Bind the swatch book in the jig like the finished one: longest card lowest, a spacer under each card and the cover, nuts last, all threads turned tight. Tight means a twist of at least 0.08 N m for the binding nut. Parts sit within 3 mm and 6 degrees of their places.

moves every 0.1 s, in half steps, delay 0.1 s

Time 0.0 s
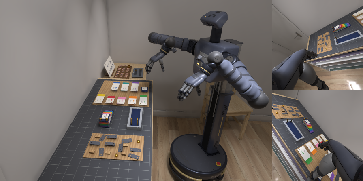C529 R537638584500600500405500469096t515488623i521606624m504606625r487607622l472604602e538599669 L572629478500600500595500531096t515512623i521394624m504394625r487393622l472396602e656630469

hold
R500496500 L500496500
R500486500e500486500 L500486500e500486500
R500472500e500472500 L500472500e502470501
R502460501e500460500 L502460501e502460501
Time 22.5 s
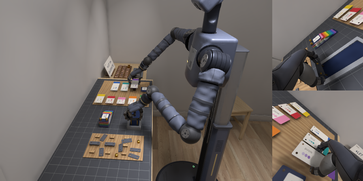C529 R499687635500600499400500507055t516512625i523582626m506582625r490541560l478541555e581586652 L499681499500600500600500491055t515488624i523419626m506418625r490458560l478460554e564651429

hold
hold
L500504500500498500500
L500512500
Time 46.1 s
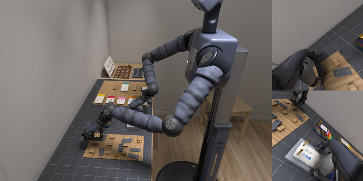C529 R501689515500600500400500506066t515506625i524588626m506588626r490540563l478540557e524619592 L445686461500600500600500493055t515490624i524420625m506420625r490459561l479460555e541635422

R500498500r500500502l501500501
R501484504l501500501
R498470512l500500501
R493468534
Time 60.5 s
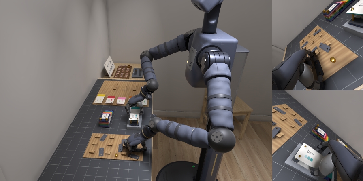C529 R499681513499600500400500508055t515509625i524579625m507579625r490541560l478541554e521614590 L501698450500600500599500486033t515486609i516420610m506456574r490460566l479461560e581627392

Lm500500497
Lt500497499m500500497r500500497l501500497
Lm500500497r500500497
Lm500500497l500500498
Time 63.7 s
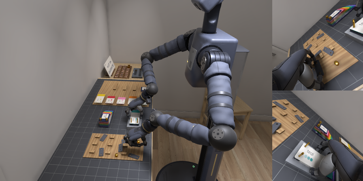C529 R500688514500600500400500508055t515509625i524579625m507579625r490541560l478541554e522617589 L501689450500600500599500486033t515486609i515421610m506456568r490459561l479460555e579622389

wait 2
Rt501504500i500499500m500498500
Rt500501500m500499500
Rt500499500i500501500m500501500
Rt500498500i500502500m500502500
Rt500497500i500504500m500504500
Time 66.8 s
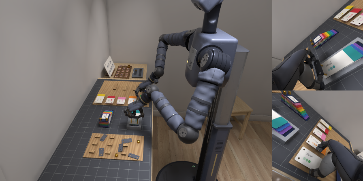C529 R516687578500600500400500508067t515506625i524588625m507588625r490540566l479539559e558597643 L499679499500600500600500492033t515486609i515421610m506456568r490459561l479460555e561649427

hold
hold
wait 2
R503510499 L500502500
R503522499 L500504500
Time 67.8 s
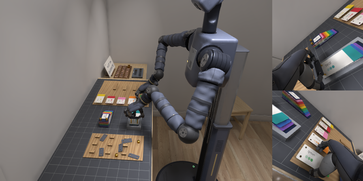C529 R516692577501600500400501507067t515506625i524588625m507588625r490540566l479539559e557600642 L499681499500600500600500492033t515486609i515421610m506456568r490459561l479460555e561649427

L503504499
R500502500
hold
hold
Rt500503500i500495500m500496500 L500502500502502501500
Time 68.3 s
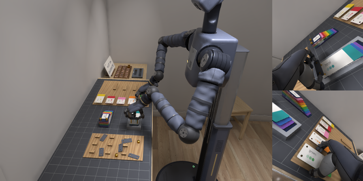C529 R516694577500600500400500507067t515506625i524588625m507588625r490540566l479539559e556601641 L499682499500600500600500492033t515486609i515421610m506456568r490459561l479460555e562649427

Rt500504500i500494500m500495500 L498506499
Rm500495500 L498508499
Rt500504500i500496500m500496500 L500508500
hold
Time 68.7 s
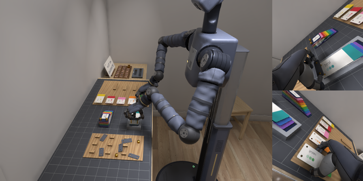C529 R516694577500600500400500507059t515509625i524583625m507583625r490540566l479539559e556601641 L499683499500600501600500492033t515486609i515421610m506456568r490459561l479460555e562649426

Rt500504500
R500500500t500503500
Rt500504500i500498500m500498500r500500497l501501498
Rt500504500i500497500m500497500
Rr500500497l501500497
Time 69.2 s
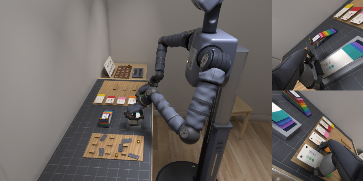C529 R516694577500600500400500507056t515511625i524581625m507581625r490540564l479539558e556601641 L499683499500600501600500492033t515486609i515421610m506456568r490459561l479460555e562649426

Rt500505500i499497500r500500497l500500498
R500496500l500500498 L502504501497498501500
R500490500r499501498
R498482499
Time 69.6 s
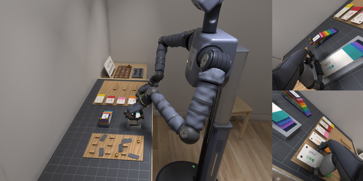C529 R516694577500600500400500507055t515511625i523580625m507581625r491540561l479539555e557601641 L499683499499600500600501492033t515486609i515420610m506456568r490459561l479460555e562650427

R498476499i500497500l500501499 L502506501
R500472500e504482508
R500472500e504482508
R500482500e501490503
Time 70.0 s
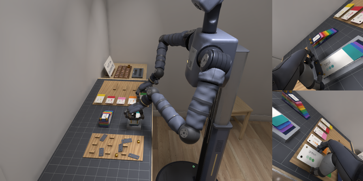C529 R516688577500600500400500507055t515511625i524580625m507581625r490541560l479540554e558598643 L499683499499600500600501493033t515486609i515420610m506456568r490459561l479460555e562650427

hold
hold
R498500499
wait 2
L502506501499500497500
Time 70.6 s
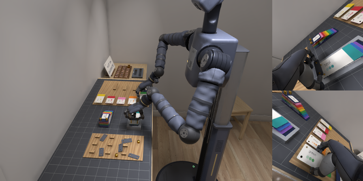C529 R516687577500600500400500507055t515511625i524580626m507581625r490541560l479540554e558597643 L499683499499600500600501493033t515486609i515420609m506456568r490459561l479460555e562650427

hold
hold
L502508501501500498500
hold
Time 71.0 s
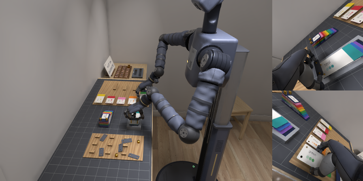C529 R516687577500600500400500507055t515511625i524580626m507581625r490541560l479540554e558597643 L499683499500600499600500493033t515486609i515420609m506456568r490459561l479460555e562650427

hold
hold
L502500501
L502500501
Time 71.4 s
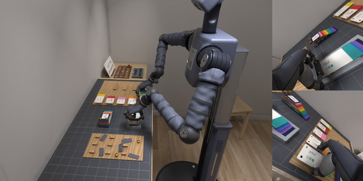C529 R516687577500600500400500507055t515511625i524580626m507581625r490541560l479540554e558597643 L499684499501600500600499493033t515486609i515421609m506456568r490459561l479460555e562650427

L502502501
hold
hold
hold
L501508498500502500500
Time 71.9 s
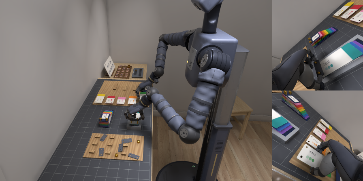C529 R516687577500600500400500507055t515511625i524580626m507581625r490541560l479540554e558597643 L500684499501600500600499493033t515486609i515421609m506456568r490459561l479460555e562650427

L499516497
L499522497502502501500
L500524500
L500522500
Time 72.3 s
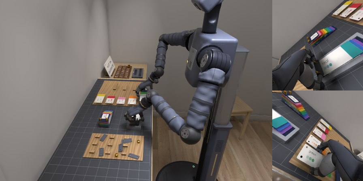C529 R516687577500600500400500507055t515511625i524580626m507581625r490541560l479540554e558597643 L500688499500600500600500491033t515486609i515421609m506456568r490459561l479460555e563650427

L500514500
L500506500499500502500
hold
hold
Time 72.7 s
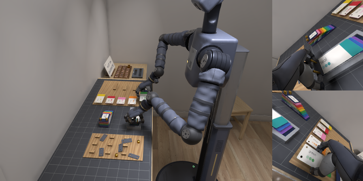C529 R516687577500600500400500507055t515511625i524580626m507581625r490541560l479540554e558597643 L500690499500600500600500491033t515486609i515421609m506456568r490459561l479460555e565650427

L500502500i500502499r500499499l500500499
Lt500499500i500501500r500500499l500500499
Lt500501501i500499501r500500501l500500501
Lt499502503i499498504r500500501l500500501
Rt501505500 Lt499504505i500498505
Lt499504507i500498506
Li500496505
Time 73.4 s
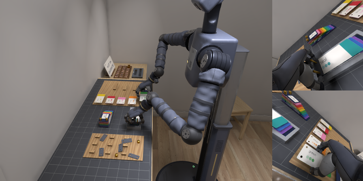C529 R516687577500600500400500507055t515511625i524580626m507581625r490541560l479540554e558597643 L499691499500600500600500491038t514489613i515418614m506456568r490459561l478460555e565650427

Lt501501503i500497504
Lt500501501
Lt501501500
L500496500i500501499
L499486497e491494497
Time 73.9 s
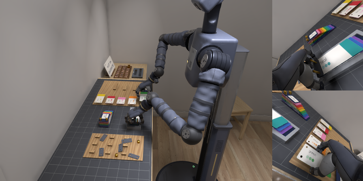C529 R516687577500600500400500507055t515511625i524580626m507581625r490541560l479540554e558597643 L500691499500600500600500491042t515492617i515414619m506456568r490459561l478460555e565650427

L498474493500498500500e487492494
L492466478500492500500m500500501r500500501l501500501
L486464460500484500500m500500504r500500502l501501502
L480470439500478500500m500500505r500501503l501501503
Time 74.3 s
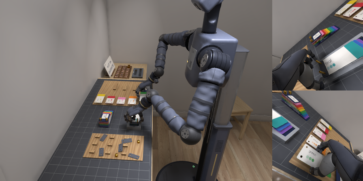C529 R516687577500600500400500507055t515511625i524580626m507581625r490541560l479540554e558597643 L498685496500600500600500496041t515492617i515415618m506456568r490459562l479460556e563649425

L477480425500476500500m500500504r500501503
L473494417500474500500l500500502
L472504419498474499500m500500501r500500502
L477514431498480499500m500500501l500500501e508484471
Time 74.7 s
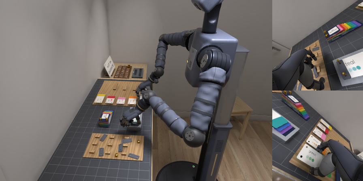C529 R516687577500600500400500507055t515511625i524580626m507581625r490541560l479540554e558597643 L493682479500600500599500514041t515492617i515415618m506457573r490460565l479461559e565647419

L483520444500484500500
L487518458
L492512472
L496506486
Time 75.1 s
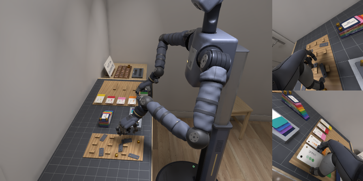C529 R516687577500600500400500507055t515511625i524580626m507581625r490541560l479540554e558597643 L489685468500600500597500524041t515492617i515415618m506457574r490460566l479461559e567644413

R501498498 L499502497
R497490489
R493482477
R488472460 L500500500
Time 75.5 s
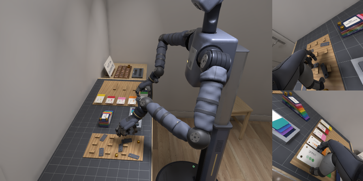C529 R516685576500600500400500507055t515511625i524580626m507581625r490541560l479540554e557597643 L489686467500600500597500524041t515492617i515415618m506457574r490460566l479461559e568643412

R486464447
R483462431
R481466420500502500500e425512445
R477478410
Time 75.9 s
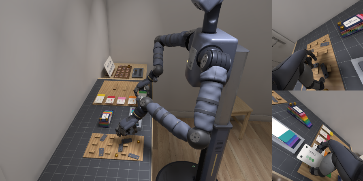C529 R512678563500600500400500507055t515511625i524580626m507581625r490541560l479540554e548599637 L489686467500600500597500524041t515492617i515415618m506457574r490460566l479461559e568643412

R476492408
R478498408e434530419
R478498408e440524415
R476498408e447522413
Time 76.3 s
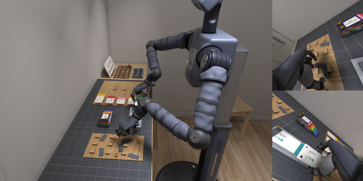C529 R507676542500600500400500508055t515511625i524580626m507581625r490541560l479540554e532604621 L489686467500600500597500524041t515492617i515415618m506457574r490460566l479461559e568643412

R478500408500502500500e456522411
R479500413t499505499m499497499e465522415
R479502419e474518422
R482508433e482516435
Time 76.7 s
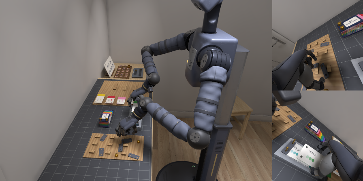C529 R502676523501600500400501509055t515511624i524580626m506580625r490541560l479540554e522609601 L489686467500600500597500524041t515492617i515415618m506457574r490460566l479461559e568643412

R487510449e489512450
R494508468e494508468
R495506484
R498504493
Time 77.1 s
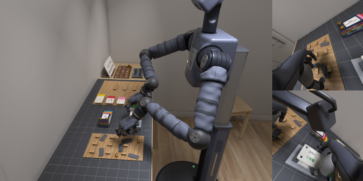C529 R500678513501600500400501509055t514510624i524580626m506580625r490541560l478540554e519612590 L489686467500600500597500524041t515492617i515415618m506457574r490460566l479461559e568643412

hold
hold
hold
R500500500499500502500
R500502500
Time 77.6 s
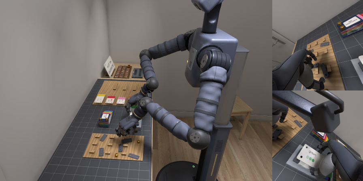C529 R500678512500600500400500509055t514510624i524580626m506580625r490541560l478540554e519612589 L489686467500600500597500524041t515492617i515415618m506457574r490460566l479461559e568643412

R500504500
R500504500
R500506500
R500508500
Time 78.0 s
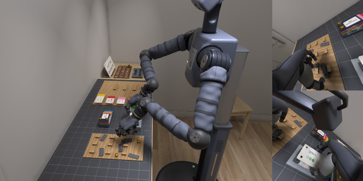C529 R500679512500600500400500509055t514510624i524580626m506580625r490541560l478540554e519613589 L489686467500600500597500524041t515492617i515415618m506457574r490460566l479461559e568643412

R500506500
L500502500
L500510500
L502520501500498500500
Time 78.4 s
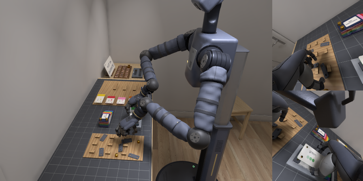C529 R500680512500600500400500509055t514510624i524580626m506580625r490541560l478540554e520613589 L489686467500600500597500524041t515492617i515415618m506457574r490460566l479461559e568643412

L502528501
R502500501 L502532501
L502528501
Rt501506500m500498500 L502522501
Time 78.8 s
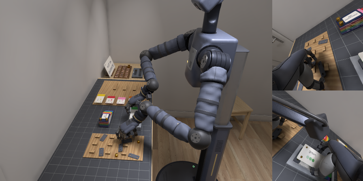C529 R500680512500600500400500509055t514510624i524580626m506580625r490541560l478540554e520613589 L489692467500600500597500525041t515492617i515415618m506457574r490460566l479461559e569645414

L500518500
L500514500
L498506499
L494502498
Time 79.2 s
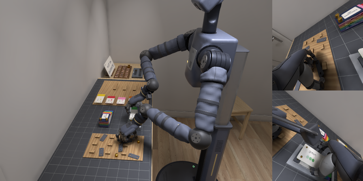C529 R500680512500600500400500509055t515511624i524580626m506581625r490541560l479540554e520613589 L489696467500600500597500525041t515492617i515415618m506457574r490460566l479461559e570646414

L491500497
L489498494
L489498494
L489500496
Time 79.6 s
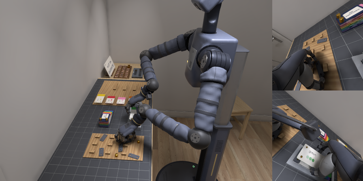C529 R500680512500600500400500509055t515511624i524580626m506581625r490541560l478540554e520613589 L487696466500600500597500525041t515492617i515415618m506457574r490460566l479461559e569645415

L491500497
L492498497
hold
hold
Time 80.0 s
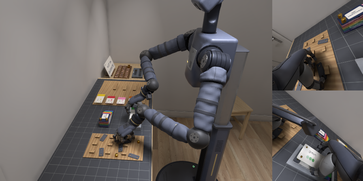C529 R500680512500600500400500509055t515511624i524580626m506581625r490541560l478540554e520613589 L485696465500600500597500525041t515492617i515415618m506457574r490460566l479461559e568645415

hold
R500502500
R500504500
R500506500
R500508500
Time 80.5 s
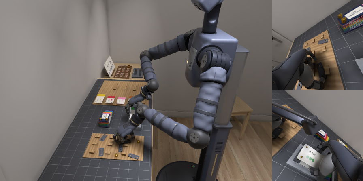C529 R500681512500600500400500509055t515511624i524580626m506581625r490541560l478540554e520613589 L485696465500600500597500525041t515492617i515415618m506457574r490460566l479461559e568645415

R502506501
hold
R500500500 L505500504500502500500
L509498505500504500500
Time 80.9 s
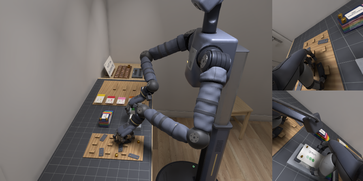C529 R500682512500600500400500509055t515511624i524580626m506581625r490541560l478540554e520614589 L485696465500600500597500524041t515492617i515415618m506457574r490460566l479461559e568645415

R500500500 L511498506500504500500
L511498506500504500500
L508500503
L502504501
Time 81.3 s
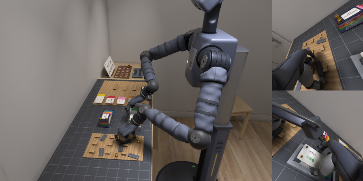C529 R500682512500600500400500509055t515511624i524580626m506581625r490541560l478540554e520614589 L488695467500600500598500522041t515492617i515415618m506457574r490460566l479461559e569645414

L500508500
L500510500
L500510500
L500514500e496498499
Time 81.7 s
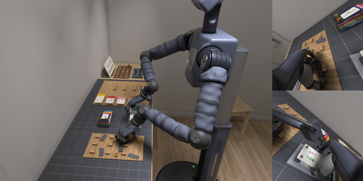C529 R500682512500600500400500509055t515511624i524580626m506581625r490541560l479540554e520614589 L488696467500600500598500521041t515492617i515415618m506457574r490460566l479461559e569645414

Lt500500501
L501514498i500499501
hold
Lt501500501
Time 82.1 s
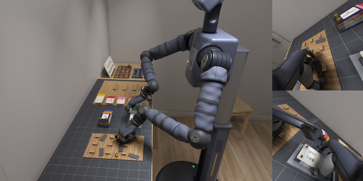C529 R500682512499600500400500509055t515511624i524580626m506581625r490541560l479540554e520614589 L488696467500600500598500521041t514492617i515415618m506457574r490460566l479461559e568645414

hold
hold
R496500499 Lt502500501
hold
Li501498500
R496502499
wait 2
R496506499501498498500 Lt501495493i500505493
